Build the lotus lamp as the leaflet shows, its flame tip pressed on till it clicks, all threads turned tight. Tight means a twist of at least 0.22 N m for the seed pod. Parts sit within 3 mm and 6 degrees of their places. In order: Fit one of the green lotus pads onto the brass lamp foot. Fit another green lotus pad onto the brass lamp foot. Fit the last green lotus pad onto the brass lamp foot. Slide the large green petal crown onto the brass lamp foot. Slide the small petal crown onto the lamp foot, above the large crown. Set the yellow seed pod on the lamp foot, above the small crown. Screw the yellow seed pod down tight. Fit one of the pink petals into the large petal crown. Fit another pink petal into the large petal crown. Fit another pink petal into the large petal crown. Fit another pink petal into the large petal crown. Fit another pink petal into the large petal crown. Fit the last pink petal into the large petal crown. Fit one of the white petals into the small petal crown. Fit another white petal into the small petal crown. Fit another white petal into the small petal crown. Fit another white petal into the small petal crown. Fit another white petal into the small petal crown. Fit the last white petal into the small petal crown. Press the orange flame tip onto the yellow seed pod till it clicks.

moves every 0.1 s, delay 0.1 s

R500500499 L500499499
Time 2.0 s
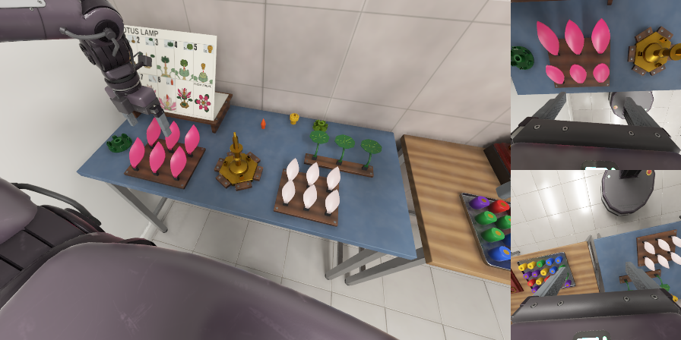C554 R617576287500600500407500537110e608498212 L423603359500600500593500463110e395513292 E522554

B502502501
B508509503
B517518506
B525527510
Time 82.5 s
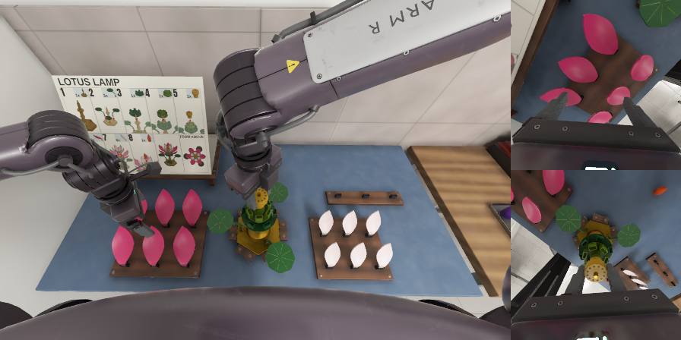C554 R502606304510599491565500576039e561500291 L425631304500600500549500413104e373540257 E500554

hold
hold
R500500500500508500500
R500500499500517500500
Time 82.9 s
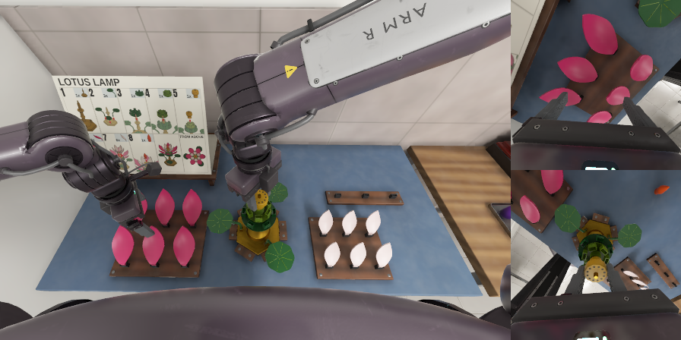C554 R502607304510599491565500576039e560500292 L425631304500600501549500413104e373540257 E500554

R500500499500528500500
R500500499500539500500e514512508
R500500499501548500500
R500500499501553500500
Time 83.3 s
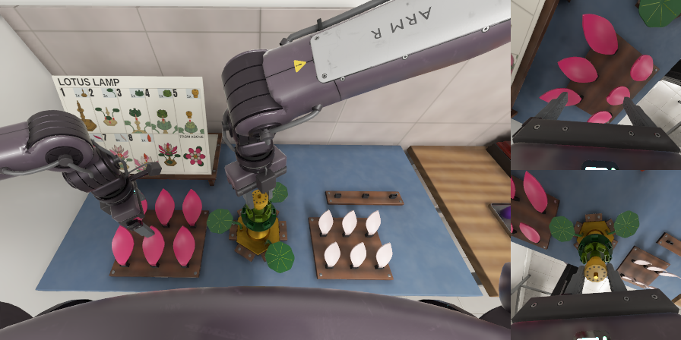C554 R502607304505599487593500536039e567506295 L425631304500600500549500413104e373540257 E500554

R501500499500555500500e522517508
R501500500500555500500
R501500499500554500500
R501500500500554500500e517515503
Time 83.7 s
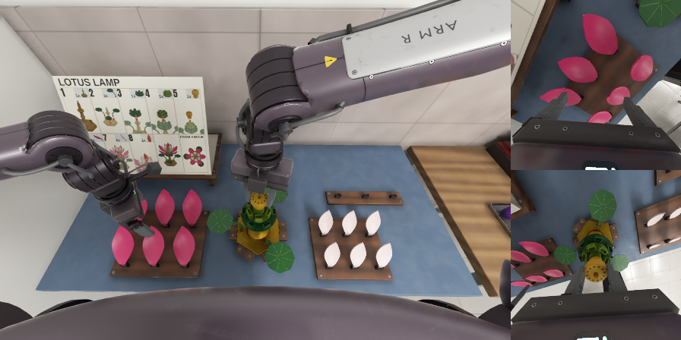C554 R502607304495599488593500464039e575511298 L425631304500600501549500413104e373540257 E500554

R501500499500554500500
R501500499500555500500e510510501
R501500499500555500500
R501500499500554500500
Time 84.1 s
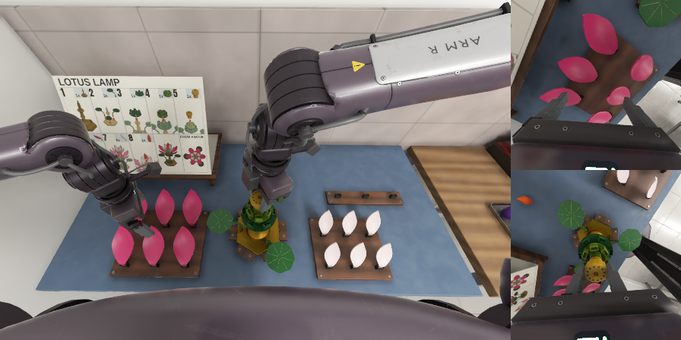C554 R501607304487599497526500403039e582518299 L425631304500600500549500413104e373540257 E500554

R501500499500554500500e498505504
R502500499500554500500
R501500499500550500500
R501500498500544500500e489500504
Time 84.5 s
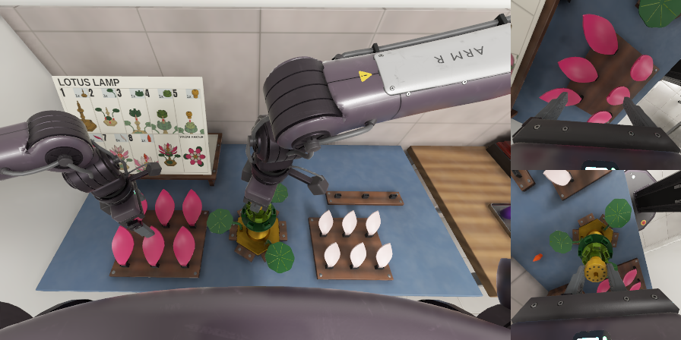C554 R501607305489599507447500415039e580520301 L425631304500600500549500413104e373540257 E500554

R501500498500533500500e490492500
R501500498500521500500e491488497
R501500498500510500500
hold
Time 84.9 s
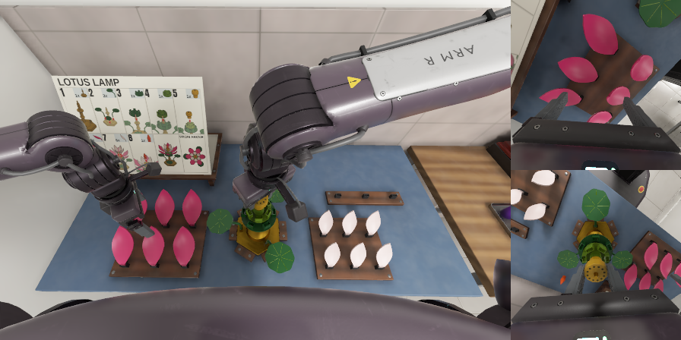C554 R501607305493599511417500444039e577517300 L425631304500600500549500413104e373540257 E500554

hold
R501500498500500500513
hold
hold
hold
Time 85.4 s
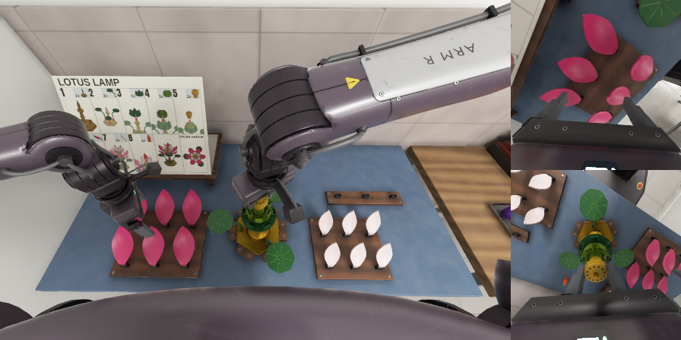C554 R502607304493599511415500447049e577517300 L425631304500600500549500413104e373540257 E500554

R501500499500499500500
R501500499500493499500
R501499499500485498500
R501499499501474497500e498494497
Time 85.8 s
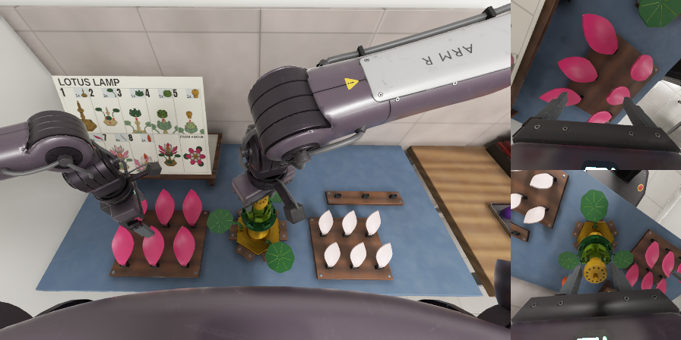C554 R502607304493599511420501440052e577516300 L425631304500600500549500413104e373540257 E500554

R501499499502464496500
R501499499502456495500
R501499499502451495500e497491496
R501499499502449495500
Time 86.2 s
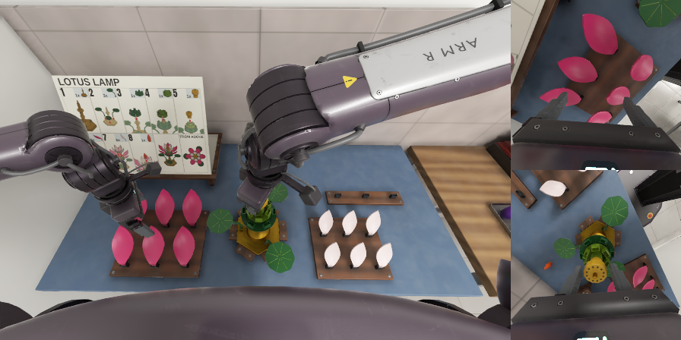C554 R502607304494599510458506410052e576514299 L425631304500600500549500413104e373540257 E500554

R501500499502448495500
R501500499502448495500e495491495
R501499499502448495500
R501499499502448496500
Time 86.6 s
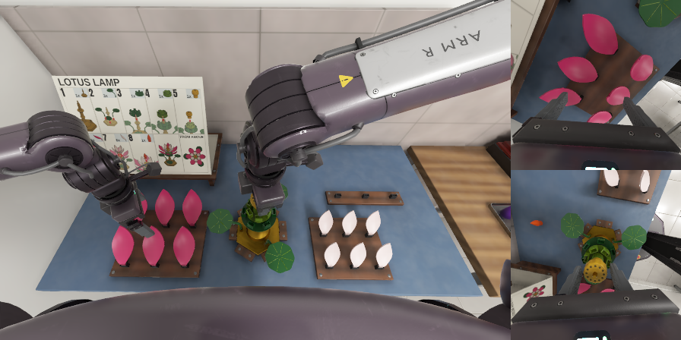C554 R502607304495600508535509407052e574510296 L425631304500600500549500413104e373540257 E500554

R501499499502448496500e495490494
R502499499502448496500
R501500499501448496500
R501500499501448496500e493490494
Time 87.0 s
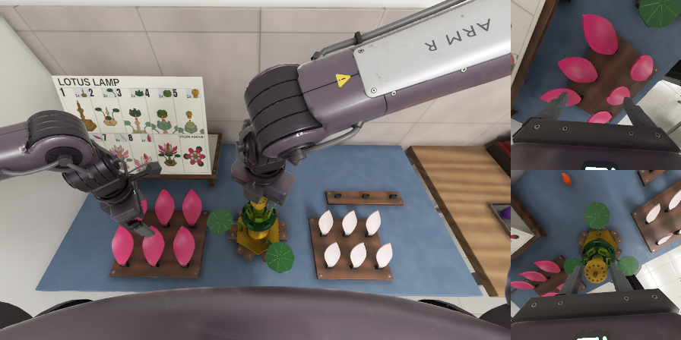C554 R502607304496600507595506470052e572505294 L425631304500600501549500413104e373540257 E500554

R501499499501448496500
R501499498501448497500
R501500499501449497500e493490492
R501500499501448497500
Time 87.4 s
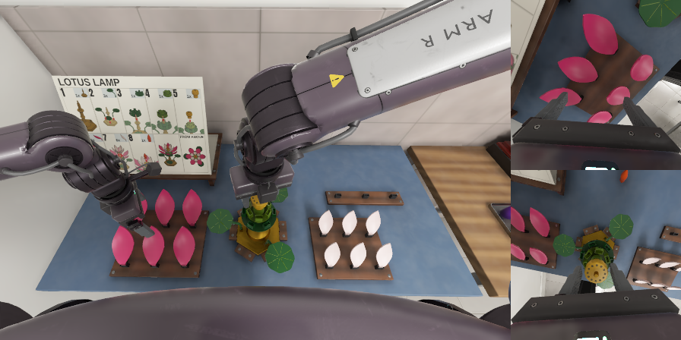C554 R502607304497600505592501539052e570501291 L425631304500600500549500413104e373540257 E500554

R501499499500448497500
R501499499500448498500e492490492
R501499499500448498500
R502499498500448498500
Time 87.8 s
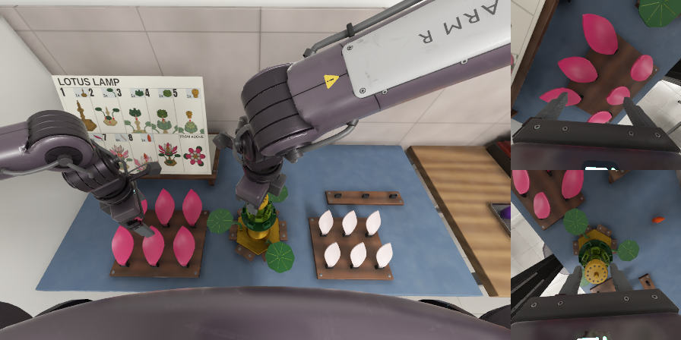C554 R502607305498600503527497596052e565495286 L425631304500600500549500413104e373540257 E500554

R501499499500448498500
R501500499500448498500e489491491
R501500499500448499500
R501499499499448499500
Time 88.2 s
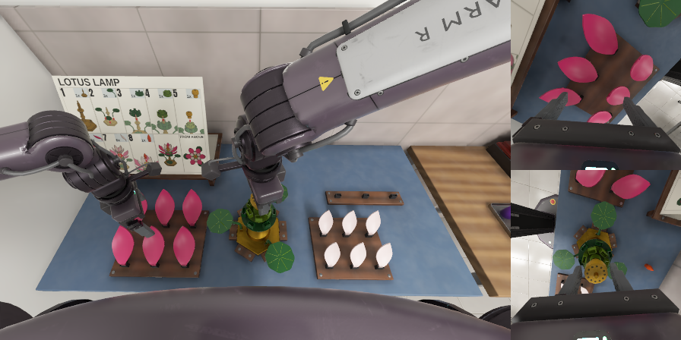C554 R502607304499600502450498586052e562491282 L425631304500600500549500413104e373540257 E500554

R502499499499449499500e488492490
R501499499500453499500
R501500498500459499500
R501500499499470500500
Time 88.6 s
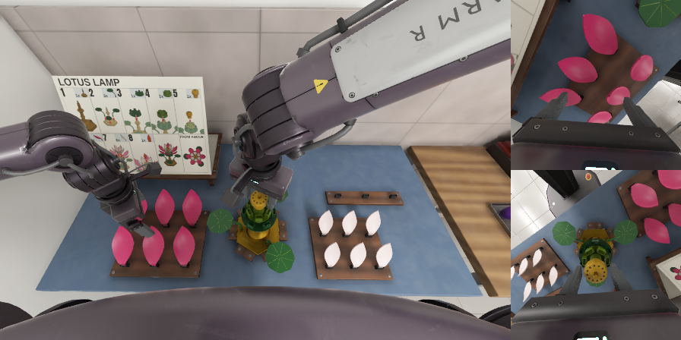C554 R502607304500600501407499537052e558489278 L425631304500600500549500413104e373540257 E500554

R501499500499481500500
R501499499500491500500
hold
hold
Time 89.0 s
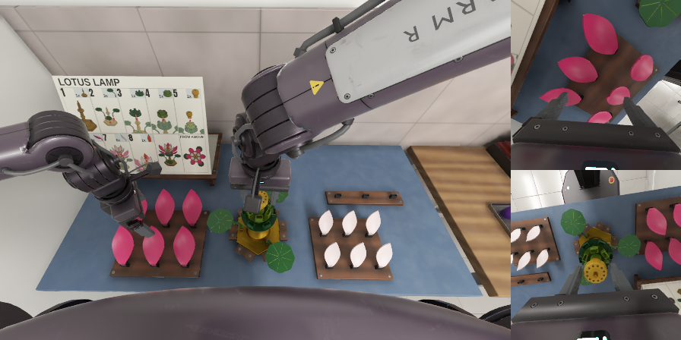C554 R502607304500600500400500505052e556488277 L425631304500600500549500413104e373540257 E500554

R501500499500500500500
hold
R501499499500500500460
R501499499500500500460
R501499499500500500460
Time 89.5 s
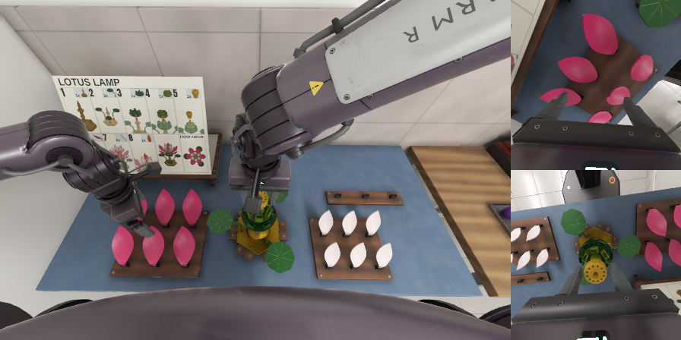C554 R502607304500600500400500504052e556488277 L425631304500600500549500413104e373540257 E500554

hold
R501500499500500500460
hold
R501500499500501500500
R501500499500507500500
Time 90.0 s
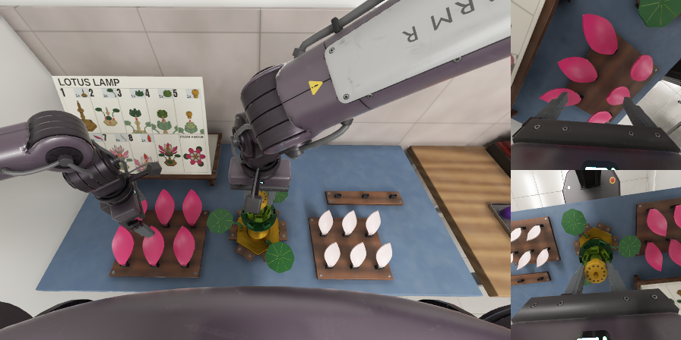C554 R502607304500600500400500504039e556488277 L425631304500600501549500413104e373540257 E500554

R501500499500515500500
R501500499500526500500
R501500499501536500500
R501500499501544500500e506507509
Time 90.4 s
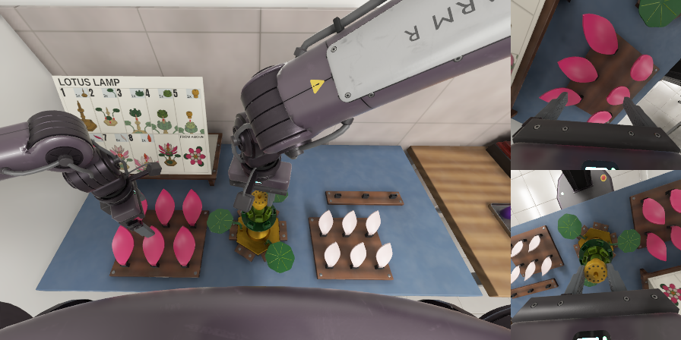C554 R502607304500600500404500527039e558489279 L425631304500600500549500413104e373540257 E500554

R501500499500550500500
R501500499500552500500
R501500499500552500500e507509511
R501500499500552500500
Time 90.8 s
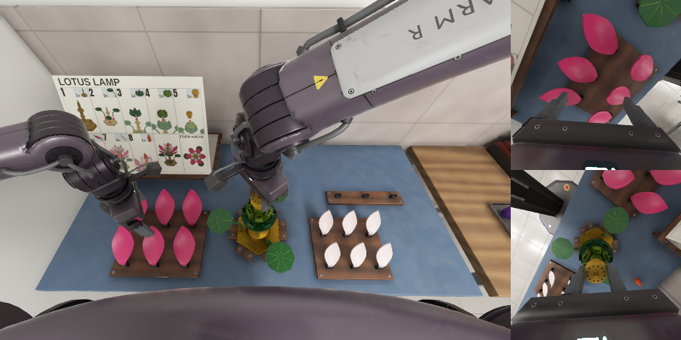C554 R502607304500600500455500590039e562493284 L425631304500600500549500413104e373540257 E500554

R501500499500552500500
R501500499500551500500
R501500499500551500500e504509509
R501500499500552500500
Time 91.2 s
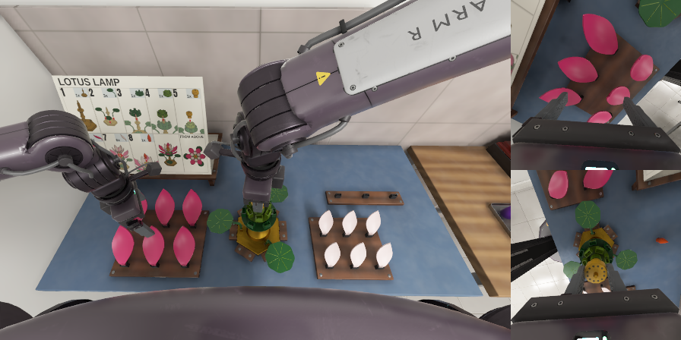C554 R502607304500600500532500595039e566497288 L425631304500600500549500413104e373540257 E500554

R501500499500552500500
R501500499500552500500
R501500499500552500500e503510508
R501500499500552500500
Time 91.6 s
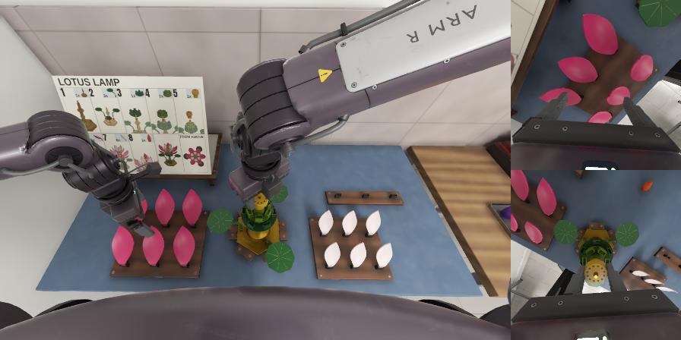C554 R502607305500600500586500552039e568501292 L425631304500600500549500413104e373540257 E500554

R501500499500552500500
R501500499500552500500e502511508
R501500499500552500500
R501500499500552500500
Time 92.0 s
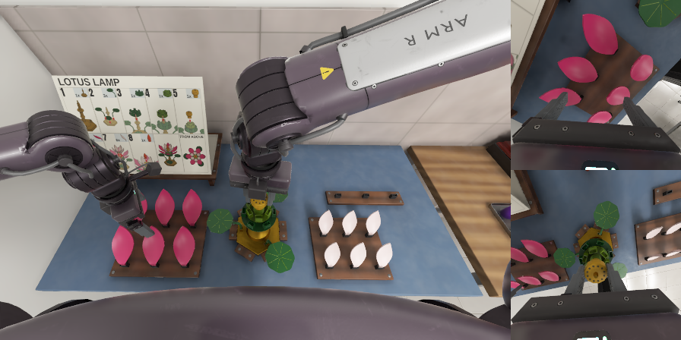C554 R502607305500600500594500465039e571507296 L425631304500600500549500413104e373540257 E500554

R501500499500552500500e501510507
R501500499500552500500
R501500499500552500500
R501500499500552500500e501510506
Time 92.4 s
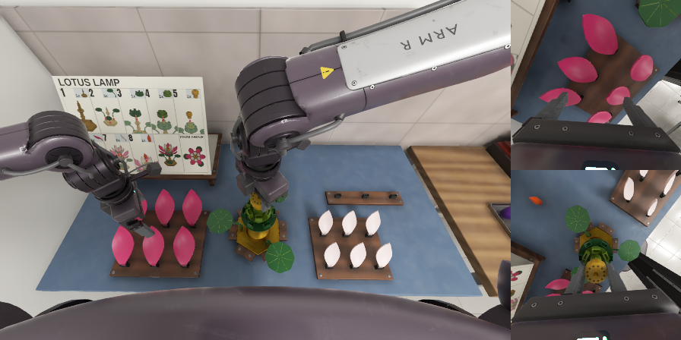C554 R502607305500600500540500408039e572512299 L425631304500600500549500413104e373540257 E500554

R500500499500551500500
R500500499500551500500
R500500499500551500500e499500500
R500500499500547500500e498495497
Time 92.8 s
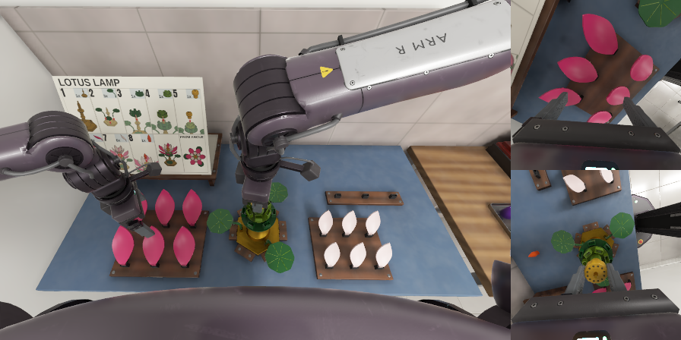C554 R502607304500600500463500407039e572514300 L425631304500600500549500413104e373540257 E500554

R500500499500541500500
R501500499500530500500
R501500499500519500500
R501500499500510500500
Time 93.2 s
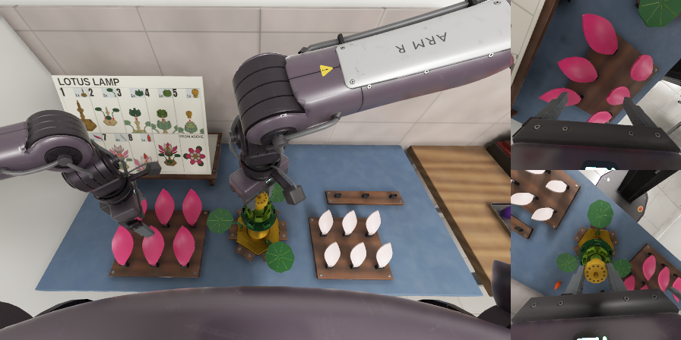C554 R502607304500600500422500437039e572515300 L425631304500600501549500413104e373540257 E500554

hold
hold
R501500499500500500513
hold
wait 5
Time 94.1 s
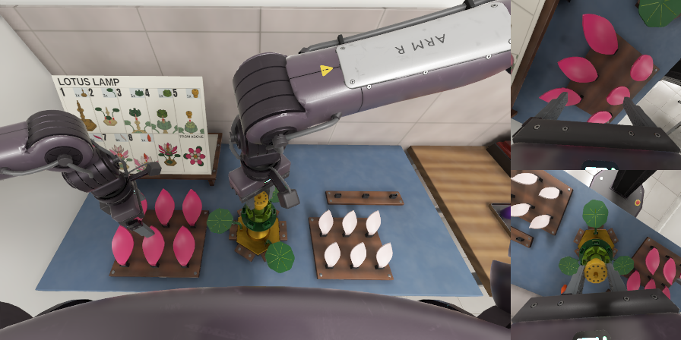C554 R502607304500600500417500444039e573516301 L425631304500600500549500413104e373540257 E500554

hold
hold
hold
R501499499500499501500
R501499499500493501500e499496498
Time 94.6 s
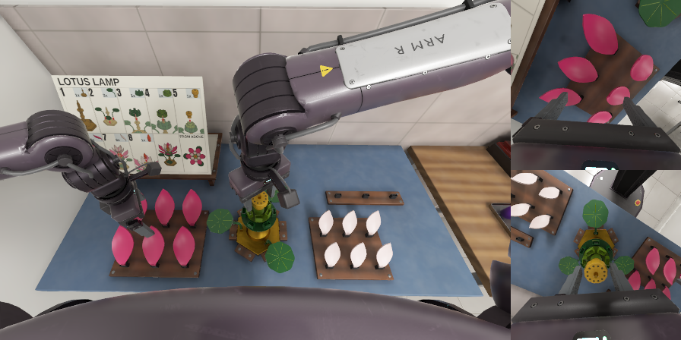C554 R502607304500600500417500444052e573516301 L425631304500600500549500413104e373540257 E500554

R501500499500486500500
R501500498500475500500
R500500498500464500500
R501499499500456500500e496491496
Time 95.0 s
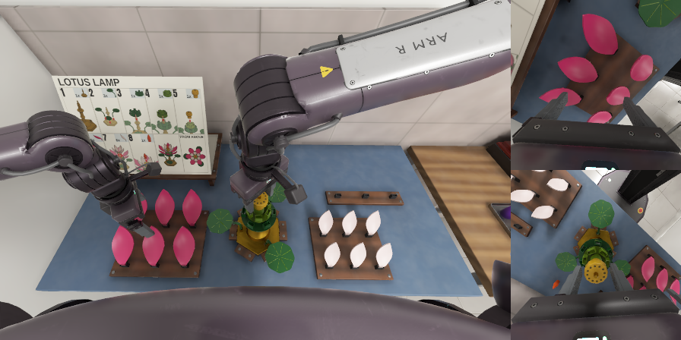C554 R502608304500600500437500422052e572514300 L425631304500600500549500413104e373540257 E500554

R501499499500451500500
R501499499500449500500
R501499499500449500500e496490494
R501499499500449501500
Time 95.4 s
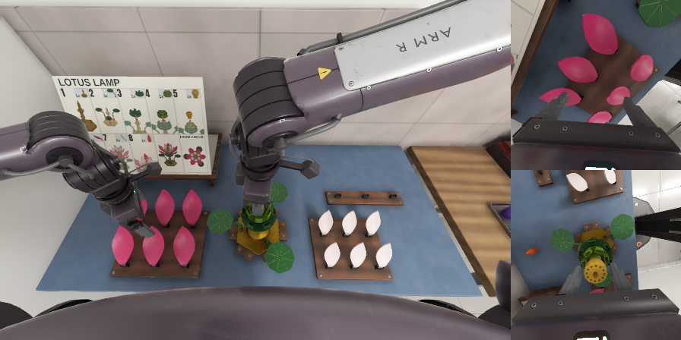C554 R502608304500600500497500400052e571511298 L425631304500600500549500413104e373540257 E500554

R501500499500449501500e496489493
R501500499501449500500
R501499499501449500500
R501499499500449500500e496491493
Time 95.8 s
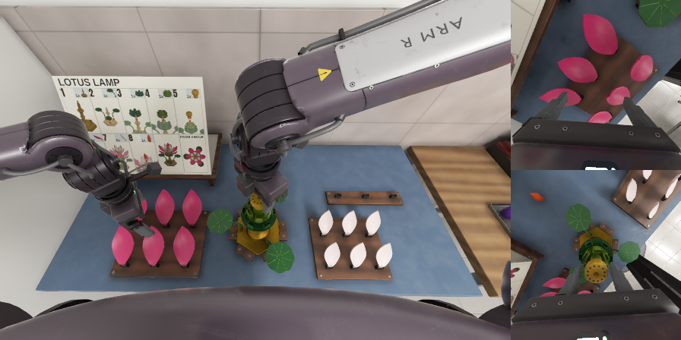C554 R502608304500600500576500435052e569505294 L425631304500600500549500413104e373540257 E500554

R501499499500449500500
R501499499500449500500e494489492
R501500499500448501500
R501500499500448500500
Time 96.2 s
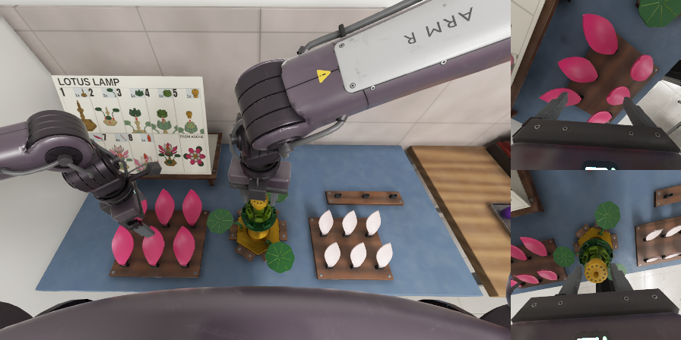C554 R502607304500600500600500508052e567500290 L425631304500600501549500413104e373540257 E500554

R501499499500449500500e492490491
R501499499500449500500
R502499499500449500500
R501499498500449500500e492490491
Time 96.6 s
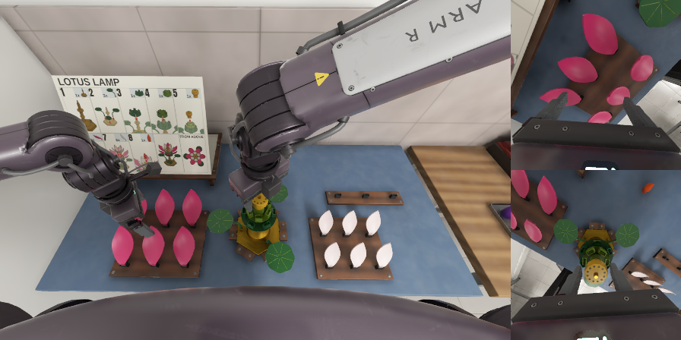C554 R502607304500600500572500570052e564496287 L425631304500600500549500413104e373540257 E500554

R501500499500449501500
R501500499500449501500
R501500499500449500500e489491489
R501499499500449500500
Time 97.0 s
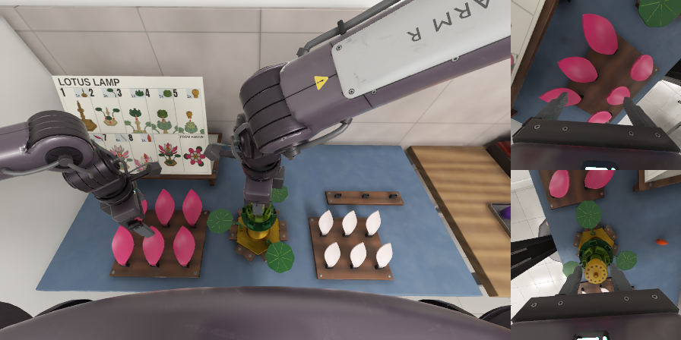C554 R502607304500600500501500600052e562493283 L425631304500600500549500413104e373540257 E500554

R501499499500449500500
R501499499500449500500e496498499
R501499499500450500500
R501500500500454500500e501502503
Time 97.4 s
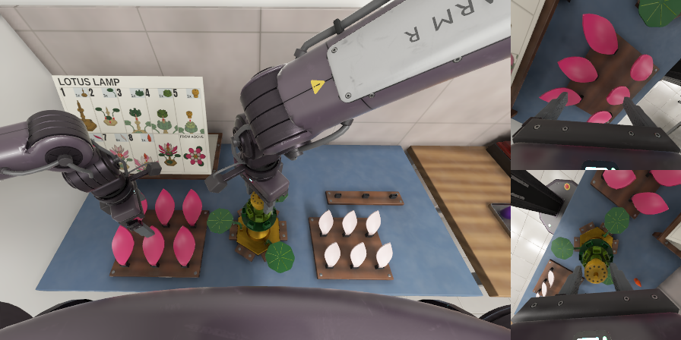C554 R502607304500600500424500565052e558489279 L425631304500600501549500413104e373540258 E500554

R502500499500460500500
R501499499500470500500
R501499499500481500500
R501500498500491500500
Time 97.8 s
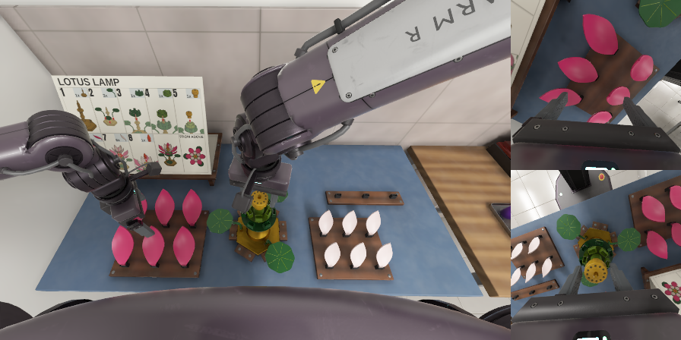C554 R502607304500600500401500516052e558489278 L425631304500600500549500413104e373540257 E500554

hold
hold
hold
R501499499500500500460
R501499499500500500460
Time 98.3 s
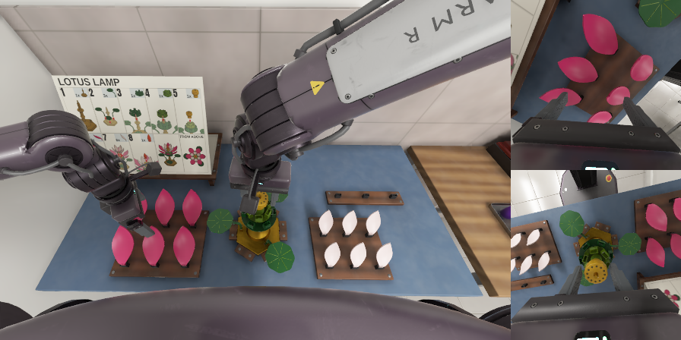C554 R502607304500600500401500511052e557489278 L425631304500600500549500413104e373540257 E500554

R501499499500500500460
R501500499500500501460
R501500499500500500490
R501500499500500500490
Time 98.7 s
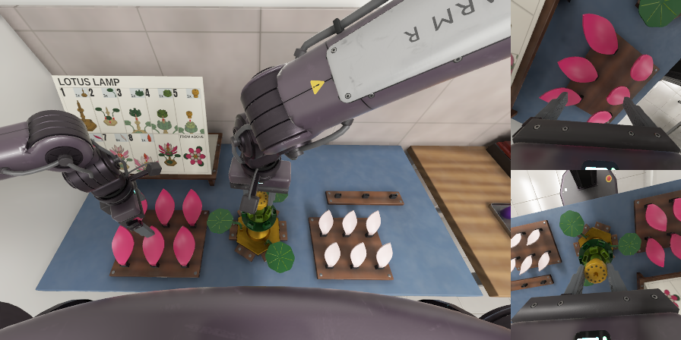C554 R502607304500600500401500511039e558489278 L425631304500600500549500413104e373540257 E500554

R501500499500504501490
R501500499500510500500
R501500499500520500500
R501500499500531501500
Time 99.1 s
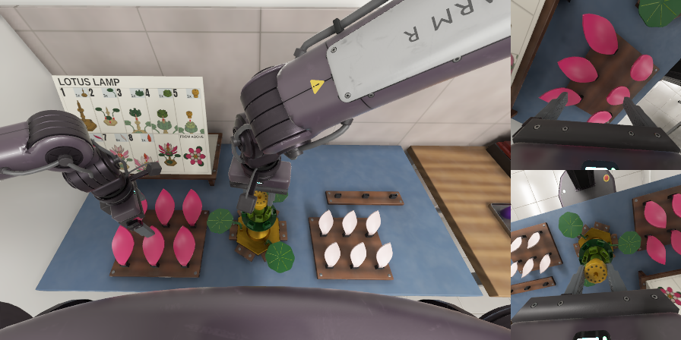C554 R502607304500600500402500518039e558489279 L425631304500600500549500413104e373540257 E500554

R501500499500541500500
R501500499500548500500
R501500499501551500500e507508511
R501500499500551500500
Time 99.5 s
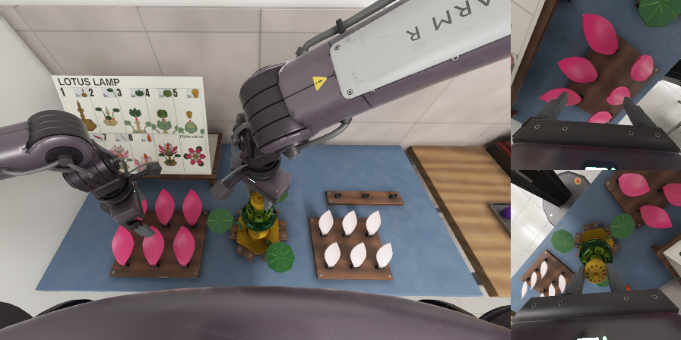C554 R502607304500600500436500577039e562493284 L425631304500600500549500413104e373540257 E500554

R501500499500552500500
R501500499500552500500e506510510
R501500499500552500500
R501500499500552500500
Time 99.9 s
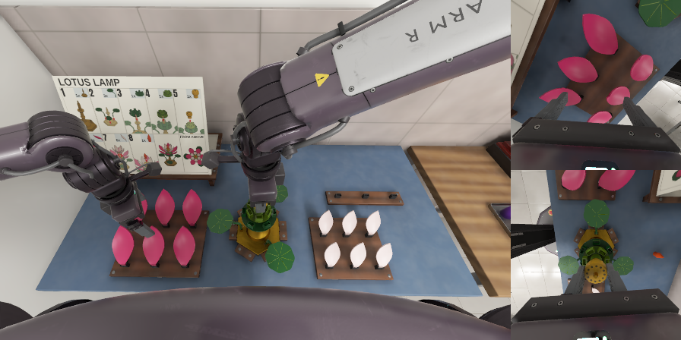C554 R502608304500600500510500599039e565498289 L425631304500600500549500413104e373540257 E500554

R501500499500552500500
R501500499500552500500e503510508
R501500499500552500500
R500500499500552500500
